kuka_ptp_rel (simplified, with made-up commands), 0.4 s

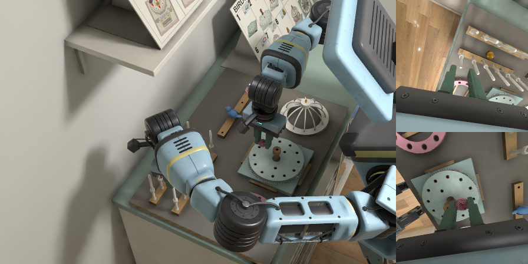R joints 128 4 -93 92 97 -87 3, 445 59 921, 0 0 -100, 100 -9 0, 23. L joints 142 44 -109 80 106 -90 43, 587 319 978, -1 1 -100, 17 -99 -1, 24. Torso joints 366. Base. Camera 41 997 2196, 35 -53 -77, -87 -49 -6

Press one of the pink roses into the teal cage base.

R: PTP_REL {A1 -1.23, A2 -2.99, A3 -2.38, A4 5.05, A5 -1.60, A6 2.95, A7 7.84}
R: GRIP(1.1)
L: PTP_REL {A1 0.05, A2 -0.02, A3 0.02, A4 -0.07, A5 0.02, A6 -0.06, A7 -0.04}
